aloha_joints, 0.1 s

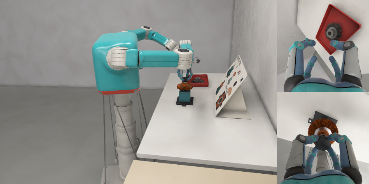R joints 84 15 -70 83 -97 91 32, 417 37 167, -1 1 -100, -63 -78 0, 34, tips 0 -24 122, 24 0 122, 0 24 122, -24 0 122. L joints 58 78 -69 122 -142 66 -45, 510 363 166, 65 13 -75, -29 -86 -41, 54, tips 0 34 123, 33 0 123, 0 -34 123, -34 0 123. Torso joints 479. Base. Camera 145 -1443 709, -2 92 -38, 100 -1 -8
[1.005, 1.360, -1.205, 2.126, -2.471, 1.148, -0.780, 0.43, 0.000, 0.034, 0.123, 0.033, 0.000, 0.123, 0.000, -0.034, 0.123, -0.034, 0.000, 0.123, 1.467, 0.263, -1.227, 1.443, -1.693, 1.593, 0.554, 0.27, 0.000, -0.024, 0.122, 0.024, 0.000, 0.122, 0.000, 0.024, 0.122, -0.024, 0.000, 0.122, 0.479, 0.000, 0.000, 0.000]

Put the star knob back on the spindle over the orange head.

[1.005, 1.360, -1.205, 2.126, -2.470, 1.148, -0.780, 0.43, 0.000, 0.034, 0.123, 0.034, 0.000, 0.123, 0.000, -0.034, 0.123, -0.034, 0.000, 0.123, 1.454, 0.262, -1.211, 1.442, -1.702, 1.603, 1.036, 0.15, 0.000, 0.008, 0.100, -0.019, 0.001, 0.088, 0.001, -0.020, 0.087, 0.018, 0.001, 0.089, 0.479, 0.000, 0.000, 0.000]
